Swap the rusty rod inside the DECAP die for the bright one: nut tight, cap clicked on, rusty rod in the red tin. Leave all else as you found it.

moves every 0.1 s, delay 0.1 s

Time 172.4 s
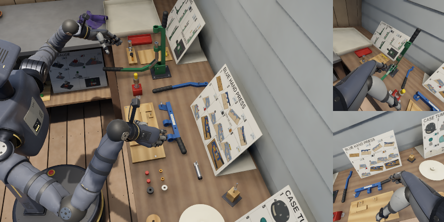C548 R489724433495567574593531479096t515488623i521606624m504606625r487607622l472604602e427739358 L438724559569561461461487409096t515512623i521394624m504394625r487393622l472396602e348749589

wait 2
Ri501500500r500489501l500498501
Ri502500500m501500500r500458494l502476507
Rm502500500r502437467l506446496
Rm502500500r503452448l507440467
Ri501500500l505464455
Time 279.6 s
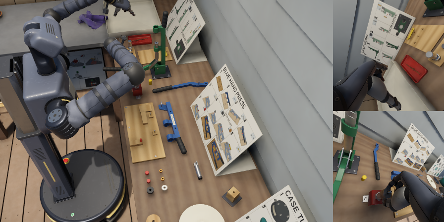C548 R464761543500600500596500473016t513525624i516567626m507545563r490543556l478542551e470697478 L440741660497590544400500494070t515512623i516398625m506457575r490460566l478461559e345724623

R500500499500451500500t500496500i500503500e515492463
R500500498500448500500
R500499499500448500500t501498500i500502500m500499505r500498504l500499501
R500500500500447500500i500502500m500499506r500499504l501498505e516510454
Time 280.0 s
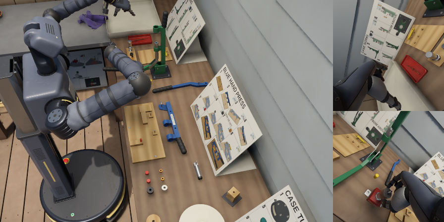C548 R464761543500600499591500543021t514522624i516571626m507545563r490543556l478542551e477697465 L440741660498590544400500494070t515512623i516398625m506457575r490460566l478461559e345724623

R500500500501448500500m500500506r500497504l500498504
R500500499501449501500m499500506r500499505l501499506e510512460
R500500499501453501500r500499505e504503471
R501500500501459500500m500500503r500501503l501499503e501498482
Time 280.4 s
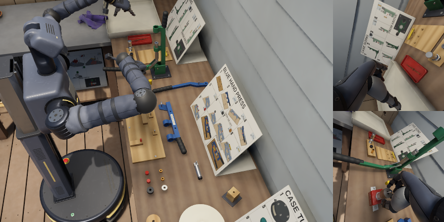C548 R464761543500600499536501593022t515521624i516572626m506544572r490540563l479540557e483702447 L440740660497589545400500494070t515512623i516398625m506457575r490460566l478461559e344724623

R500499501501462500500i499500500m500500502r500500502
R501499500500462501500l500500501
R501500500500462501500
R501501500500460500500
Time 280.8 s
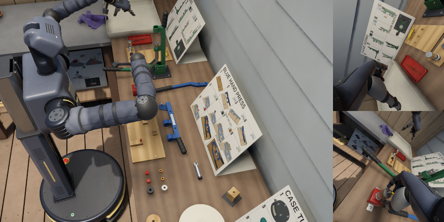C548 R464761543500600499479501598022t515521624i515573626m506543574r490540566l479539559e485706442 L440741660498590545400500494070t515512623i516398625m506457575r490460566l478461559e344724623

R500501500500456500500
R499500500500452500500e498523530
R499500500500449500500 Le500500500
R500500501500448500500
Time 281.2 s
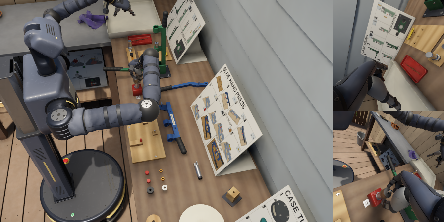C548 R464761543500600500422500563022t515521624i515573626m506543574r490540566l479539560e485719450 L440741660497589545400500494070t515512623i516398625m506457575r490460566l478461559e345724623

R500499501500448500500
R499501500500447499500t500504500i500494500e481492550
R500500500500447499500t500505500e478483549 Le500500500
R501499500499451499500i500494499e476482543
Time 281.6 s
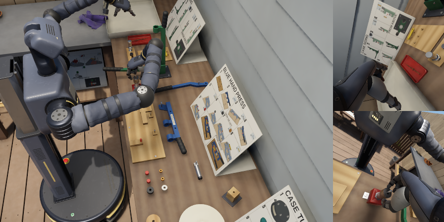C548 R464761544499600501401499489019t515523624i515570626m506543574r490540566l479539560e479720470 L440741660497589545400500494070t515512623i516398625m506457575r490460566l478461559e345724623

R500500499499470499500t500504500
R501501499499489498500i501495499
R502500499t501508498i501491498m500500497r500501498l500500498
Rt501511497i502487497r500500497
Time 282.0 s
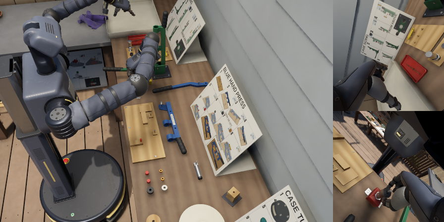C548 R464761544499600500411500454014t515526624i515568625m506543574r490540566l479539559e473716482 L440741660497590545400500494070t515512623i516398625m506457575r490460566l478461559e344723623

R501500499500504499500t501511497i502485496m500500497r500500497l501500497
R501500499500522499500t502512497i503484496m500500497r500500497e511499482
R501500499500542500500t502514496i502483495m500500497r500500497l501501498
R502500498500551500500m500500497r500500497l500500498e522499454
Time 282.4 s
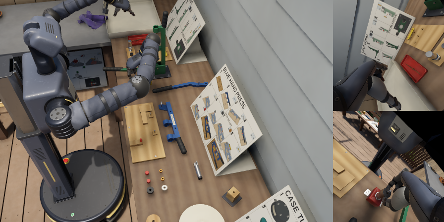C548 R464761544500600500406500466013t514527624i516566625m506544570r490540562l479539556e475716479 L439741660498590544400500494070t515512623i516398625m506457575r490460566l478461559e344723623

R502500498500553500500t503515496i502484495m500500497r500500497l500500498e519492448
R501500499500554500500t504514496m500500497l500500498
R501500499501554500500m500500497r500501497l500501498
R501500498501554500500e505475455
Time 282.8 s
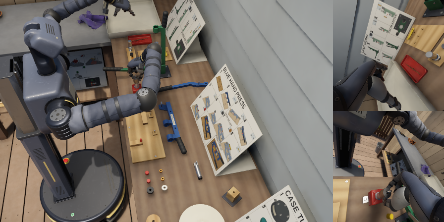C548 R464761544501600499413501550013t513527624i515565625m506544566r490540559l479540553e483713459 L440741660498590544400500494070t515512623i516398625m506457575r490460566l478461559e345724623

R500499498501553500500t504515496m500501498l500501498
R500499499501547500500r499501499e491455477
R499499499501541501500
R499499499501537500500e476443502
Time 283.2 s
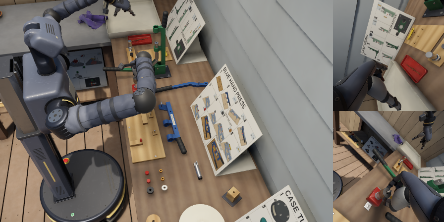C548 R464761544500600499469501595013t514527624i515566625m506545563r490542556l478541551e483699445 L440741660497590545400500494070t515512623i516398625m506457575r490460566l478461559e345724623

R498499499501533500500r500502499l500501500
R498499500501530500500e457437524
R498499500500528500500
R498499499500528500500e458460528
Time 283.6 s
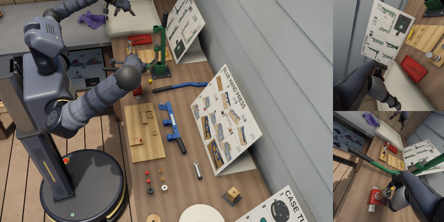C548 R464761544500600500516500599013t514527624i515565625m506545563r490543556l478542551e470675449 L440740660497589545400500494070t515512623i516398625m506457575r490460566l478461559e345724623

R498499499500530500500e478483517
R499499500500530500500e496499510
R499500500501531500500e506509509
R498500500501539500500e511517514
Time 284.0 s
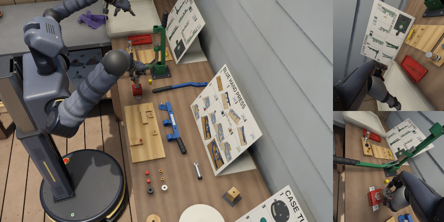C548 R465761543500600500556500583013t514527624i515565625m506545563r490543556l478542551e459666457 L440740660497589545400500494070t515512623i516398625m506457575r490460566l478461559e345724623

R498499501500548500500e510522524
R499499502500552500500e511529532
R499499502500553500500t505515496e514539535
R499499502500553500500e515548535
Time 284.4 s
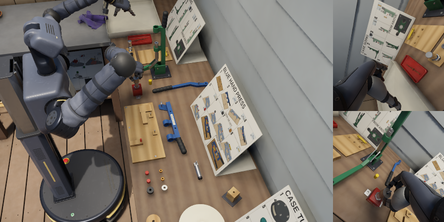C548 R464761543500600500596500527014t513526624i515565625m506545563r490543556l478542551e464675466 L440740660498589545400500494070t515512623i516398625m506457575r490460566l478461559e345724623

R499499502500550499500t505513497i501488497e512553533
R499500502500532499500t502505499i501495499e508540521
R499500502500509500500t500499500i501500500e506523507
R500500501500482500500t500498500i500501500e514518488
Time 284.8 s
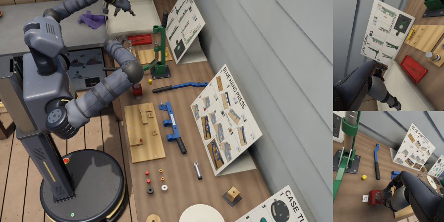C548 R464761543500600500596500471014t513526624i515566625m506545563r490543556l478542551e469694478 L440741660497590545400500494070t515512623i516398625m506457575r490460566l478461559e345724623

R500500501500460500500t500496500i500502500e522517471
R500500500501450500500t500496500i500503500
R500500499501448500500
R500500499500448500500t501498500i500503500m500499503r500499502l500499501
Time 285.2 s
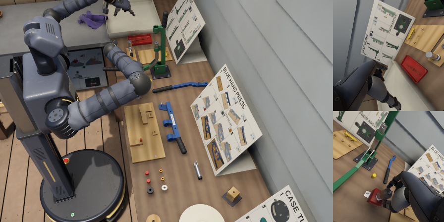C548 R464761544500600500596500528020t513522624i515570626m506545563r490543556l478542551e477700468 L440741660497590544400500494070t515512623i516398625m506457575r490460566l478461559e344724623

R499500499500448500500m500500506r500496504l501498505e514509454
R500500500501449501500t502500501m500499507r500499505l500499503
R500500500501451501500i500501500m500500506r500499503l501498503
R500499499501455501500t501500500m500499504r500501504l501498503
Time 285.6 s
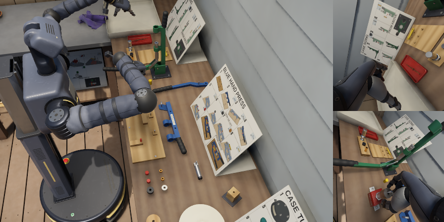C548 R464762544500600499549501587022t514521624i515572626m506544570r490541560l478540555e483705450 L440741660497590544400500494070t515512623i516398625m506457575r490460566l478461559e344724623

R500499500501458501500m500500502
R500500501501459501500m500500502r500501503
R501500500501459500500r500500502l500500501e502518500
R501500500500459500500l500500501e501515508
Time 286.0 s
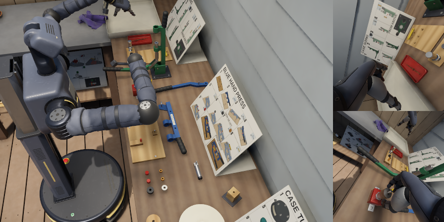C548 R464762543500600500488500599022t515521624i515573626m506543573r490542564l479538558e486712442 L440740660498589545400500494070t515512623i516398625m506457575r490460566l478461559e345724623

R500500500500456500500r500499501
R500499500500453500500r500499501l500501501
R500500500500450500500e496519536
R500500500500448500500
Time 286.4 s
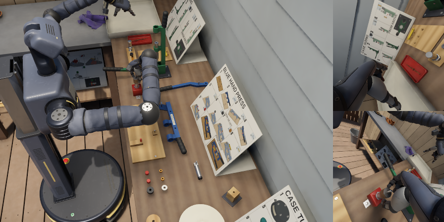C548 R464761543500600500429500570022t515521624i515573626m506543574r490540566l479539559e486721449 L440740660498589545400500494070t515512623i516398625m506457575r490460566l478461559e345724623

R500501500500448500500e488503548
R499501500499447500500e484493550 Le500501500
R499500500499447499500t500504500i500494500e479476550
R500500500500448499500e476476547 Le500501500
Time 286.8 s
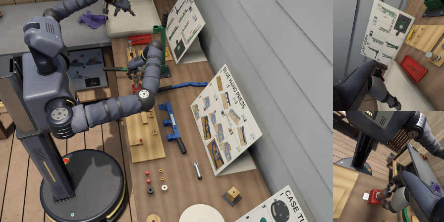C548 R464762543499600500400499499022t515521624i515573626m506543574r490540566l478539559e481723468 L440741660497589545400500494070t515512623i516398625m506457575r490460566l478461559e344723623

R501498500500460499500t500504500i500494500
R501499500499480499500t500503500
Rt500503500i500499499
Ri500494499
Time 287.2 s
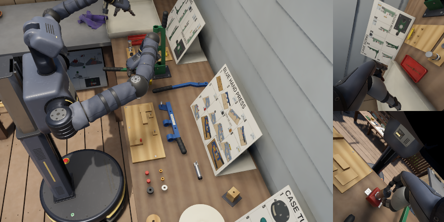C548 R464761544499600500411499454015t515525624i515568626m506543574r490540566l478539559e473717482 L440741660497590544400500494070t515512623i516398625m506457575r490460566l478461559e345724623

Rt501508498i502487497m500500498r500500498l501500498
Rt502514496i503481495m500500497r500500497
R500500500500504499500t502514496m500500497r500500497l501500497
R501500499500522499500t501515496i502481494m500500497r500500497
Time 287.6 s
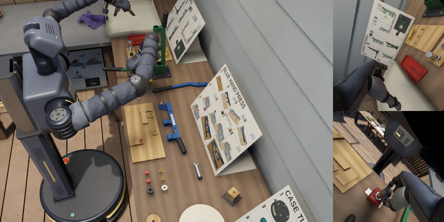C548 R464761544500600500411499454013t515527624i515566626m506543572r490540564l479539558e473717482 L440741660497590545400500494070t515512623i516398625m506457575r490460566l478461559e345724623

R501500499500541500500m500500497r500500497l500500498e519500464
R501500499501551500500m500500497r500500497l500500498
R501500499501553500500t502515496i503482495m500500497r500500497l500501498
R501500500501553500500i503483495m500500497l500501498e516493449
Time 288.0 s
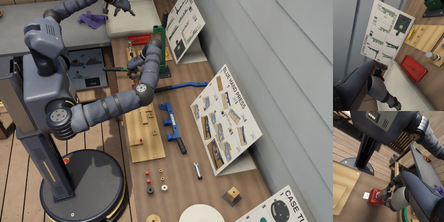C548 R464761544501600500401501513012t514527624i515566625m507543568r490540560l479539554e480717470 L440740660498590545400500494070t515512623i516398625m506457575r490460566l478461559e345724623

R501500500501553500500t502513497i502484496m500500497r500501498l500501498
R501500499501552501500t502512497i502486496m500500497l500501498
R501500499501550501500t502510497i502487496m500501498r499501498e500468465
R501500499501545500500t502508498i502490497l500501499e493453477
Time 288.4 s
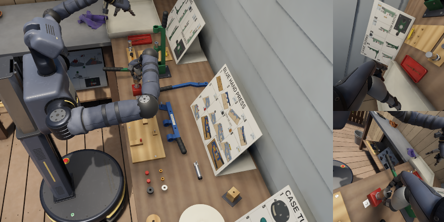C548 R464761544500600499439500579013t515527624i515566626m507544564r490541558l478541552e485713450 L440740660497590545400500494070t515512623i516398625m506457575r490460566l478461559e345724623

R500500499501540500500t501507499m500501499r500501499
R500500499501537500500t501511497i502487496r500502499
R500499499500534500500t502516496i502483495e476445508
R500499499500532500500t502517496i502483495
